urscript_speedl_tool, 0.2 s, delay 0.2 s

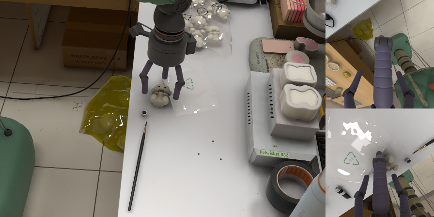R 56 815 719, -3 99 -11, -17 -12 -98, 71. L -158 629 927, 0 100 0, -3 0 -100, 102. Camera 838, 6 78 62, 100 -7 0

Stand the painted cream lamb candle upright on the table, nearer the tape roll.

speedl(in_tool([0.000, 0.000, 0.000, -0.01, 0.02, 0.00]), a=5) # right
rq_move(76) # right
speedl(in_tool([0.000, 0.000, 0.000, 0.00, 0.00, 0.00]), a=5) # left
rq_move(0) # left
